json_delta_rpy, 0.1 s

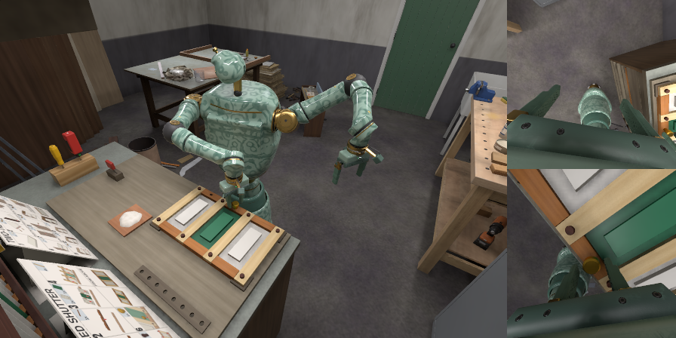R 435 126 77, 0 0 -100, 81 -59 -1, 47. L 283 538 217, 0 0 -100, 70 -71 0, 110. Base. Camera 1123 444 827, -75 -26 -61, -34 94 1

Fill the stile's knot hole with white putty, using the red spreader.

{"right": {"position": {"x": 0.1, "y": -12.6, "z": 13.3}, "rotation": {"roll": 0.0, "pitch": 0.0, "yaw": 0.2}}}
